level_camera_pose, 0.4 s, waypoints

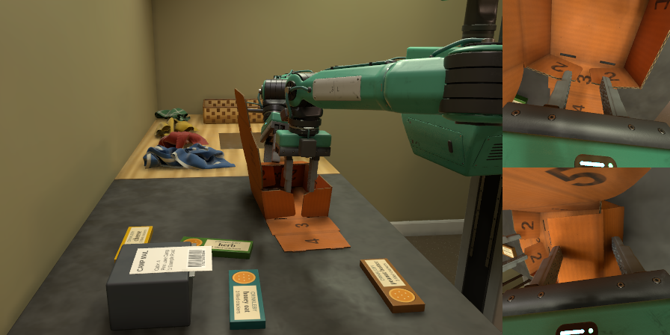R 54 300 1073, -8 82 -56, -23 53 81, 71. L 107 301 884, -4 100 0, 99 4 16, 41. Base. Camera 382, 0 28 96, 100 0 0
R514575518492582444477553581071 L527575471496600500599504516041 B500500500

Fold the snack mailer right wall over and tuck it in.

R514577516478592468477527594063 L527578471496600500599504516043
